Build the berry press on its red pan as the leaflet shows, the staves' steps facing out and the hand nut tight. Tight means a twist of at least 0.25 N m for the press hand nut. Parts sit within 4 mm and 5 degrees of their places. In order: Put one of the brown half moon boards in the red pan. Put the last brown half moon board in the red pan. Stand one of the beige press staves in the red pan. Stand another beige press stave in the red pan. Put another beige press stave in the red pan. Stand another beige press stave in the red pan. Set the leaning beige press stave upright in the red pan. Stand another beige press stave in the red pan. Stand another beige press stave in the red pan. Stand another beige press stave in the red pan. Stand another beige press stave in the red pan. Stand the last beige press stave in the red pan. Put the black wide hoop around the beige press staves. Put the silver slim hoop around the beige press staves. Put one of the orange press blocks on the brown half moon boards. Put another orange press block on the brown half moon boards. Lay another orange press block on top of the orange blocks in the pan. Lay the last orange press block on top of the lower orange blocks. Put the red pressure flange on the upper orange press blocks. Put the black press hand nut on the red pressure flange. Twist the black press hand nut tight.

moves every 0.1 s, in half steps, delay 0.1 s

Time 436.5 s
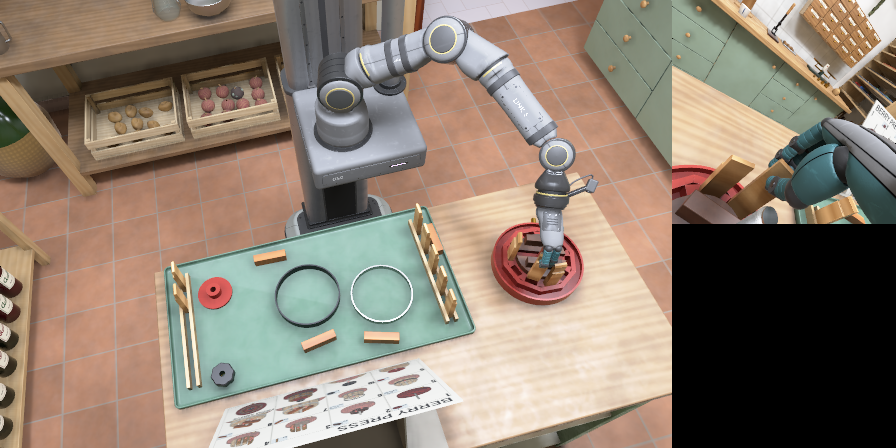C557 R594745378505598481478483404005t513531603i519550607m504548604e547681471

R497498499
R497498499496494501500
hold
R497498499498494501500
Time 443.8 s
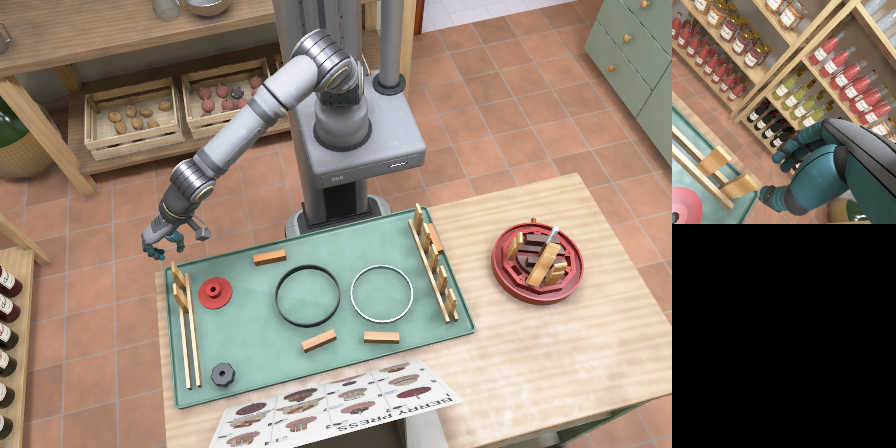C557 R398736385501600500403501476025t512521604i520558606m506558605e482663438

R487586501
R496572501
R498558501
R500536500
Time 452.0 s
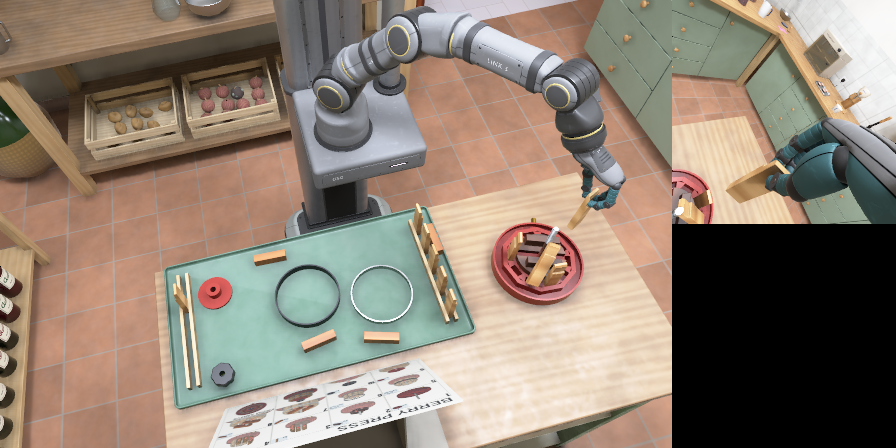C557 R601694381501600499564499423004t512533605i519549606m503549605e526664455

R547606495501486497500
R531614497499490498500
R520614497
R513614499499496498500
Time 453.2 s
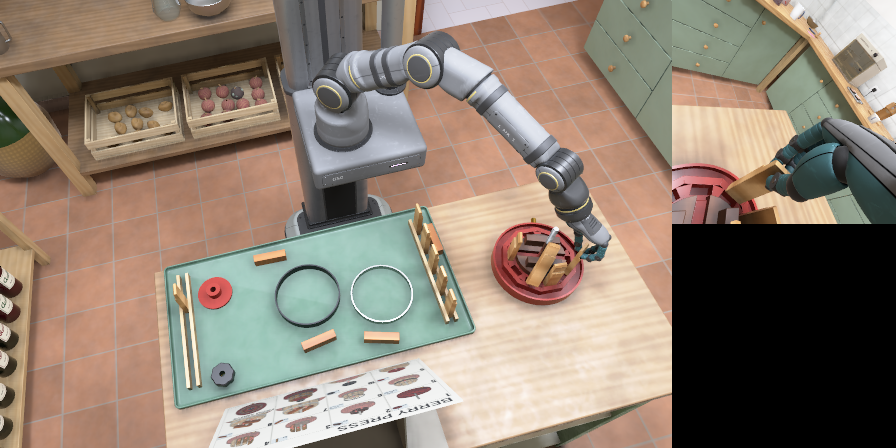C557 R611742381502600500572498431004t512533605i519549606m503549605e535675450

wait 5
R497498499
hold
hold
R495498498497502499500
R493500498497502497500
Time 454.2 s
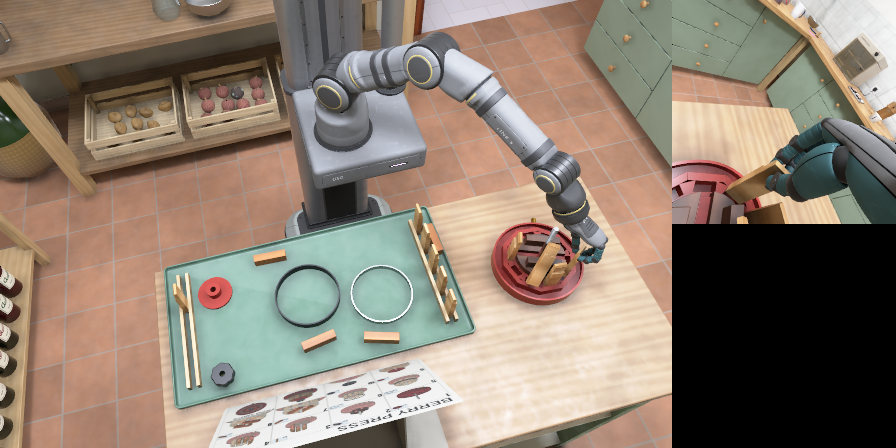C557 R611744381502600499572498431004t512533605i519549606m503549605e535675450

R493502498497502497500
R494506500497502497500
R496508500
R496510501
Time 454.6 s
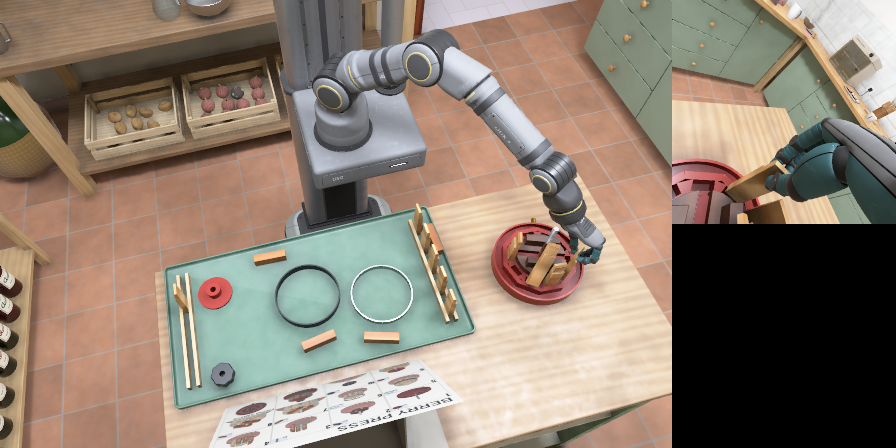C557 R610745381503600497571496430004t512533605i519549606m503549605e535674451

R498512501
R498514501
R497518499
R497522499
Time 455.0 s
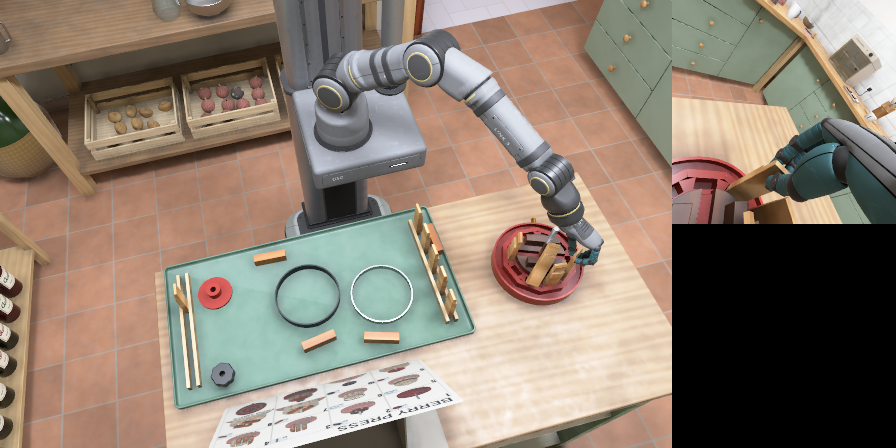C557 R610747381503600497571495430004t512533605i519549606m503549605e535675451

R497526499
R497526499
R497520499
hold
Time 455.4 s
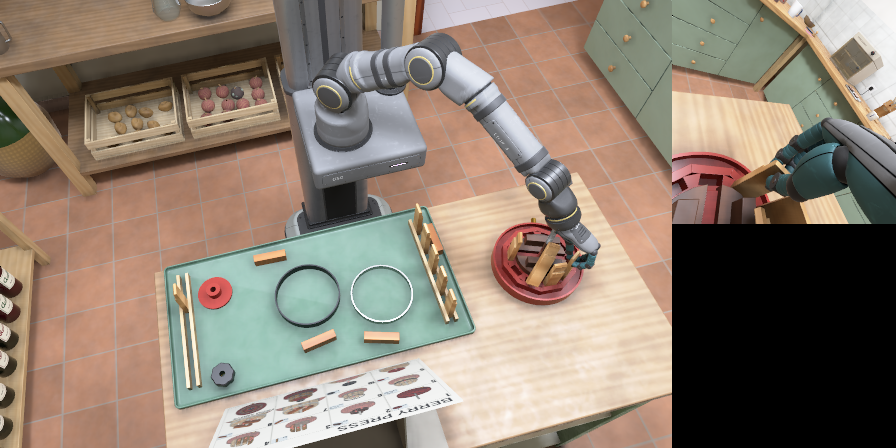C557 R610751381503600497571495430004t512533605i519549606m503549605e536676450

hold
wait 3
Rt500502499i500497499m500498499
Rt501500500i500499500m500499500
Rt500499500i500501500m500501500
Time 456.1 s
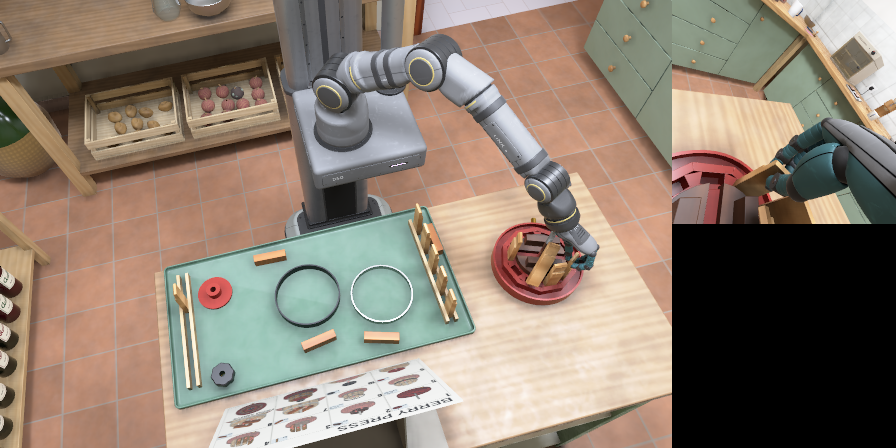C557 R610752381503600497571495430004t512532605i519549606m503549605e536676450

Rt500499500i500502500m500502500
Rt500499500i500503500m500503500
R497498499t500498500i499503500m500503500
R497486499t500491500i500508500m500508500
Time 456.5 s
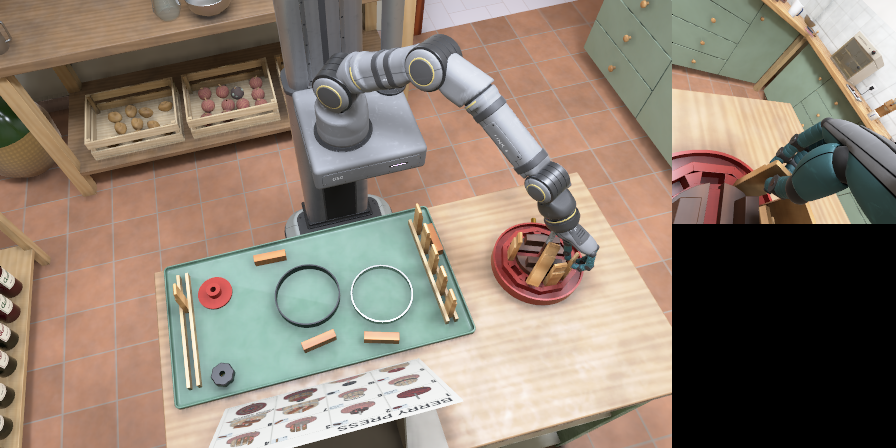C557 R610752381503600497571495430009t512530605i519551606m503552605e536676450

R497470499t500490500m501507500
R497450499i501504500m502504500
R497436499e493482515
R498422501
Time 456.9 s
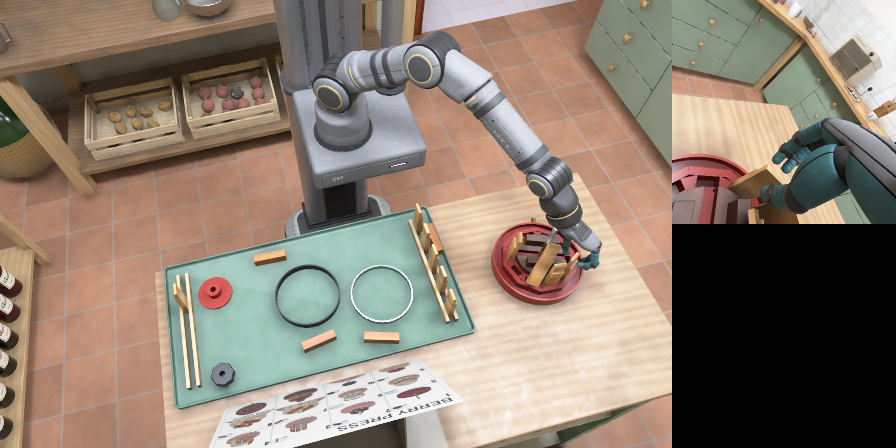C557 R610747381503600497571495430025t512521605i519558606m504558605e535675451

R500414500t501500500
R498422501
R497438499i501500500
R497462499
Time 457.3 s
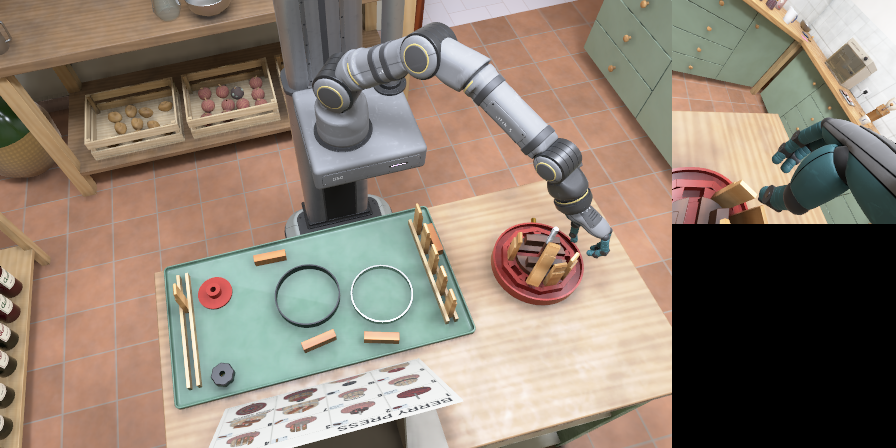C557 R610734381504600497571495430025t513520605i519558606m505558605e534672453

hold
hold
hold
hold
B500504500
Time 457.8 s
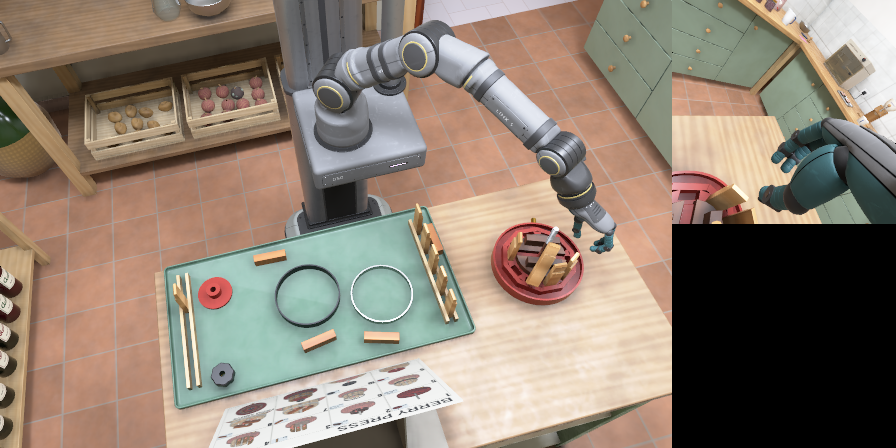C557 R610731381503600497571495430025t513520605i520558606m505558605e533671453

B500516500
B500531501
B500544501
B500551501
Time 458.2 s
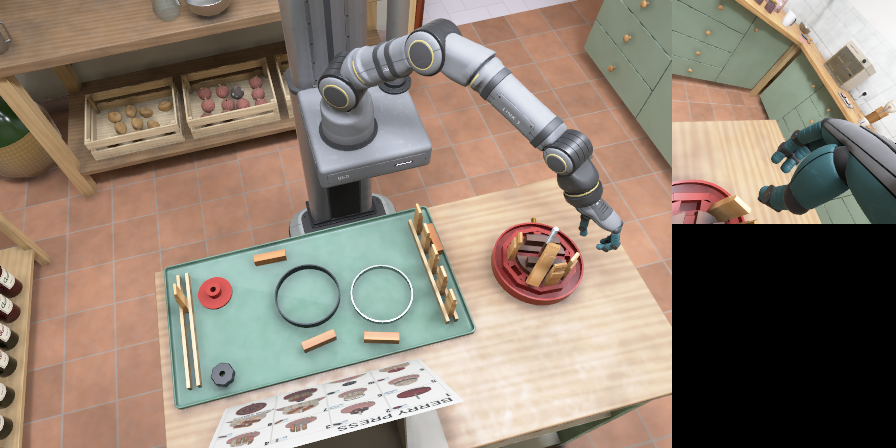C557 R616731383504600497571495430025t513520605i520558606m505558605e539671455

B500552501
B501545502
B501533501
B500516500
